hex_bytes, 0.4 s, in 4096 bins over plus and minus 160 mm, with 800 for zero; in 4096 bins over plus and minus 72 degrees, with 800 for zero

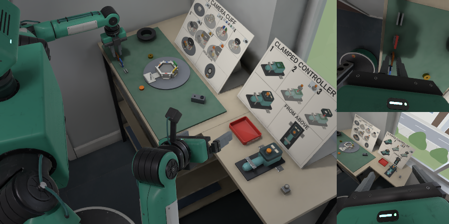R 60 709 525, 54 48 69, 83 -42 -36, 110. L -298 1117 1340, 0 100 0, 89 0 45, 21. Base. Camera 2023, -3 76 65, 100 4 0

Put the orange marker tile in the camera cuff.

8008008008008008000007F57FC8067FF7F27FFFFF800800800
